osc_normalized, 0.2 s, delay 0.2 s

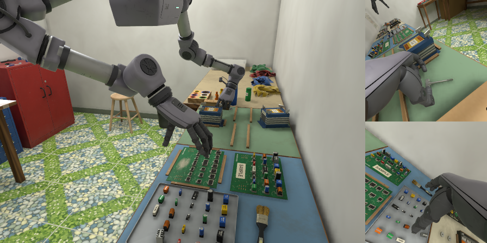R 219 -351 1000, 0 -1 -100, 100 0 0, 96, tips 15 -12 123, 26 105 124, 5 106 125, -16 106 122, -40 102 103. L 218 446 808, -21 5 -98, 18 98 1, 25, tips 15 -19 108, 23 -75 110, 5 -43 74, -11 -40 66, -27 -38 59. Base. Camera 365 -900 1316, -25 88 -40, 96 26 -2

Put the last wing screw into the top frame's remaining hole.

[0.000, 0.000, 0.000, 0.000, 0.000, 0.000, -1.00, 0.000, 0.000, 0.000, 0.000, 0.000, 0.000, 0.000, 0.000, 0.000, 0.000, 0.000, 0.000, 0.000, 0.000, 0.000, 0.015, -0.003, -0.016, 0.053, 0.112, -0.028, 0.47, 0.000, 0.000, 0.000, 0.000, 0.000, 0.000, 0.000, 0.000, 0.000, 0.000, 0.000, 0.000, 0.000, 0.000, 0.000, 0.000, 0.000, 0.000]
